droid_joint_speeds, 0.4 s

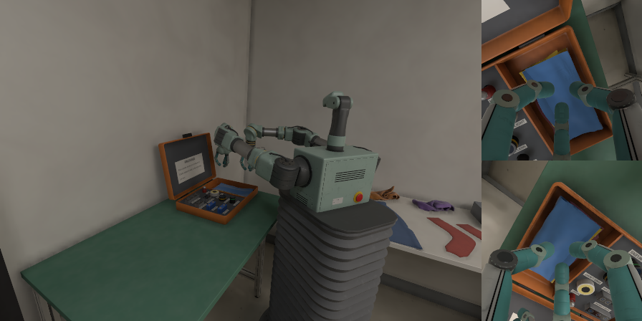R joints 102 -11 -97 50 -114 105 72, 580 111 186, 10 0 -99, -71 70 -7, 21, tips 0 -19 147, 16 9 147, -16 9 147. L joints 105 23 -112 51 -100 86 -43, 708 237 186, 25 -2 -97, 70 -69 19, 21, tips 0 19 147, 16 -10 146, -16 -9 147. Torso joints 374. Base. Camera -607 678 622, 88 -38 -28, -39 -92 4

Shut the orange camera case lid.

[0.02, 0.24, 0.03, 0.36, -0.01, -0.01, 0.18, 0.58, 0.000, -0.034, 0.000, 0.030, 0.019, 0.000, -0.030, 0.019, 0.000, 0.13, 0.05, -0.05, 0.22, -0.08, 0.09, 0.38, 0.44, 0.000, 0.060, 0.000, 0.052, -0.029, 0.000, -0.050, -0.030, 0.000, 0.000, 0.000, 0.000, 0.000]
